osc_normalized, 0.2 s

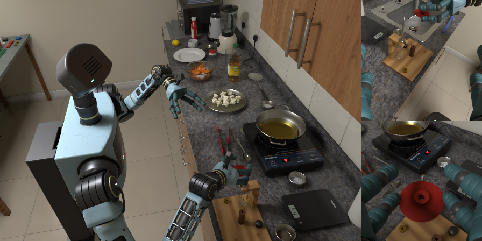R 524 -97 314, 72 57 -39, 62 -79 0, 46, tips 19 -31 131, 19 31 131, -19 32 131, -19 -33 131. L 396 169 396, 39 -84 -37, -85 -49 22, 112, tips 19 66 131, 19 -66 131, -19 -66 131, -19 66 131. Base. Camera 250 -749 1082, 9 78 -62, 99 -16 -6

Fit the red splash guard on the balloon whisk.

[0.095, 0.067, -0.010, 0.000, 0.000, 0.000, 0.16, 0.000, 0.000, 0.000, 0.000, 0.000, 0.000, 0.000, 0.000, 0.000, 0.000, 0.007, -0.005, -0.002, -0.002, 0.001, 0.000, 0.000, 0.000, -1.00, 0.000, 0.000, 0.000, 0.000, 0.000, 0.000, 0.000, 0.000, 0.000, 0.000, 0.000, 0.000, 0.000, 0.000, 0.000]
